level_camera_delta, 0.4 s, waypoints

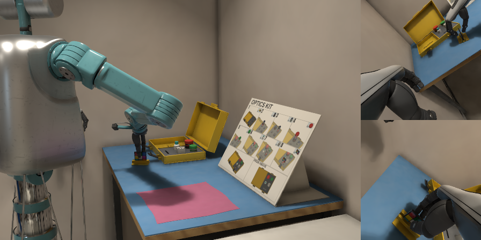R -181 433 1530, 0 100 7, 6 -7 100, 18, tips 15 31 124, 21 63 125, 4 64 126. L -481 357 1678, 0 100 0, -87 0 -49, 56, tips 15 -11 124, 21 -82 125, 4 -82 125. Base. Camera 480, -1 19 98, 100 3 0

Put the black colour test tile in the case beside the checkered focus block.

R500500500500500500489t500505500i500495500m500493500 L500500500500500500499t500500500i500500500m500500500
